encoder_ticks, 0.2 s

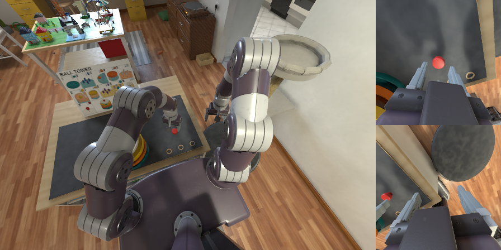R joints 24 14 28 114 0 23 0, 345 -317 921, 0 0 -100, -41 -91 0, 94. L joints -37 40 27 79 1 34 1, 411 -81 858, -1 0 -100, -58 -81 1, 54. Torso joints 711. Base. Camera 5 -25 1570, 48 -17 -86, -34 -94 0
2322,2211,2371,3348,2047,2311,2047,94,1623,2502,2352,2951,2055,2435,2061,54,711,0,0,2048

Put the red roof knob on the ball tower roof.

2322,2212,2370,3347,2047,2311,2047,94,1622,2527,2358,2938,2055,2419,2057,54,711,0,0,2048
